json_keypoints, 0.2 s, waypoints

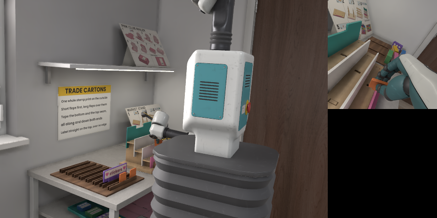R 427 -554 158, 31 -24 -92, -4 -97 24, 1, tips 15 39 124, 24 54 126, 6 56 125, -10 43 55, -22 41 51. Base. Camera -242 906 575, 40 -90 -15, -91 -41 6
{"arm": {"points": [389.5, -524.9, 268.4, 427.0, -543.7, 155.5, 426.2, -564.0, 160.6], "thumb": [14.7, 38.9, 124.2], "index": [24.2, 53.8, 125.8], "middle": [6.2, 55.8, 125.0], "ring": [-10.5, 43.4, 55.5], "little": [-22.0, 41.4, 50.7]}, "base": [0.0, 0.0, 0.000]}

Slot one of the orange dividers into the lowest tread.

{"arm": {"points": [397.2, -547.9, 255.3, 432.7, -574.2, 143.2, 429.4, -593.3, 148.5], "thumb": [17.4, 54.9, 118.2], "index": [21.7, 44.2, 122.1], "middle": [5.3, 48.6, 121.5], "ring": [-10.3, 42.9, 55.5], "little": [-21.5, 41.4, 50.7]}, "base": [0.0, 0.1, 0.000]}
